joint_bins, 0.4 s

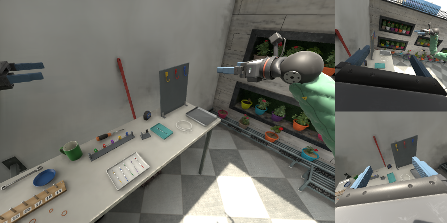R joints 44 49 -16 133 -122 63 23, 706 -214 571, 79 57 -23, 58 -81 -1, 110. L joints 3 59 34 125 -63 57 -27, 587 456 587, 60 -79 -7, -80 -60 -2, 110. Torso joints 763. Camera 148 6 740, 82 4 -57, 5 -100 0

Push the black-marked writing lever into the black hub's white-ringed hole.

137 124 110 120 133 144 123 162 120 133 120 134 108 115 141 162 128
